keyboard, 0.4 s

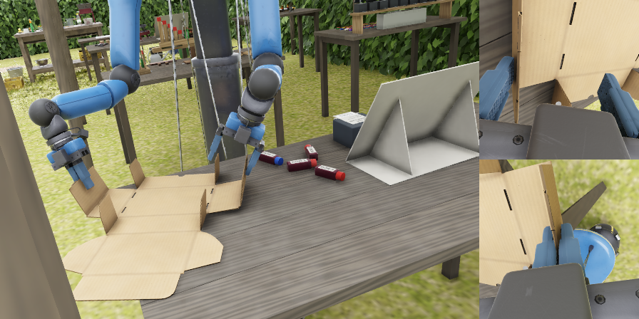R -474 472 1045, 36 91 -20, -92 38 9, 7. L -71 432 1015, -47 88 4, -88 -47 8, 94. Base. Camera 536, -4 39 92, 99 11 0

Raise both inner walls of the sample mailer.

R> d28 w1 e1 x7 L> d2 f12 s5 e2 l4 x39
